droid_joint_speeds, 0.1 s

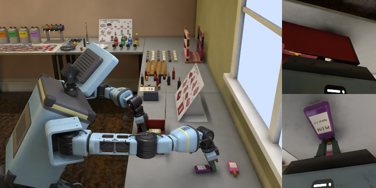R joints 119 28 -95 36 86 -69 26, 750 -385 16, 28 -8 -96, 28 96 0, 18. L joints 109 27 -82 99 -114 82 -135, 565 70 18, 26 -13 -96, 44 90 0, 18. Torso joints 317. Base. Camera -31 -1423 1010, 33 85 -42, 93 -37 -2

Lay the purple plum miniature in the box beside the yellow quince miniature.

[0.03, 0.03, 0.01, 0.04, -0.01, -0.04, 0.00, 1.00, 0.00, 0.00, 0.00, 0.00, 0.00, 0.00, 0.00, 1.00, 0.000, 0.000, 0.000, 0.00]
